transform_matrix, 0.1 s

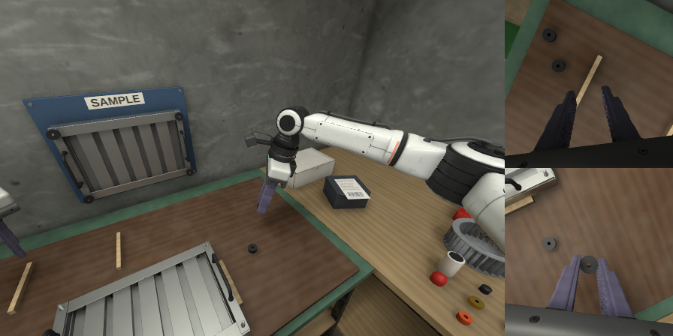R 574 -174 112, 9 23 -97, 94 -34 0, 25. L 558 414 112, 13 14 -98, 75 -66 1, 38. Base. Camera 156 -25 505, 82 -24 -52, -28 -96 0
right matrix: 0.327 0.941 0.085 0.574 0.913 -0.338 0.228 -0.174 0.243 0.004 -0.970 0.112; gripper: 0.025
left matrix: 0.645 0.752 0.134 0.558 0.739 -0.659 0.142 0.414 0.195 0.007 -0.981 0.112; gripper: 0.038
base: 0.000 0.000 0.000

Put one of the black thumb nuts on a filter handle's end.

right matrix: -0.028 1.000 -0.012 0.557 0.969 0.031 0.244 -0.115 0.244 -0.005 -0.970 0.111; gripper: 0.000
left matrix: 0.519 0.846 0.123 0.571 0.826 -0.533 0.184 0.471 0.222 0.006 -0.975 0.111
